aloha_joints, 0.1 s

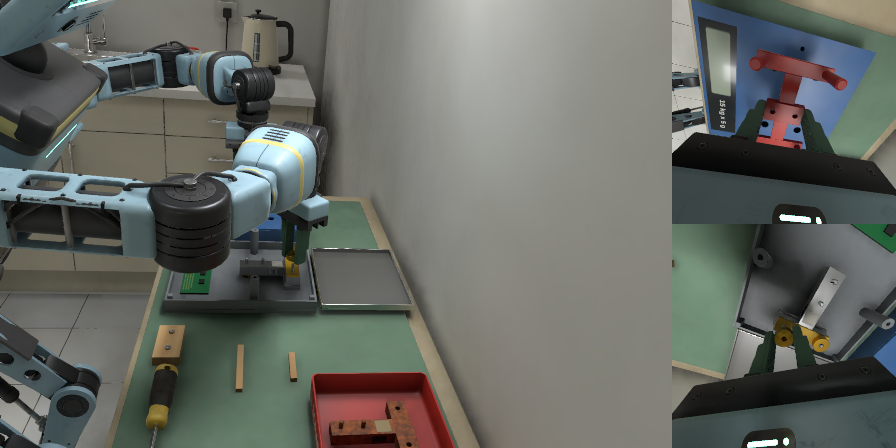R joints 119 13 -85 78 -92 94 -152, 559 -32 891, -1 0 -100, -60 80 1, 25. L joints 125 56 -89 112 -86 93 -35, 482 271 916, 1 0 -100, 100 -1 1, 50. Torso joints 357. Base. Camera 465 -927 1393, 16 89 -43, 99 -14 9
[2.178, 0.969, -1.549, 1.948, -1.507, 1.627, -0.603, 0.45, 2.076, 0.229, -1.491, 1.367, -1.607, 1.636, -2.644, 0.22, 0.357, 0.000, 0.000, 0.000]

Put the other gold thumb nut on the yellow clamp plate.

[2.179, 0.970, -1.549, 1.948, -1.507, 1.628, -0.603, 0.36, 2.072, 0.227, -1.494, 1.366, -1.611, 1.631, -2.644, 0.00, 0.357, 0.000, 0.000, 0.000]
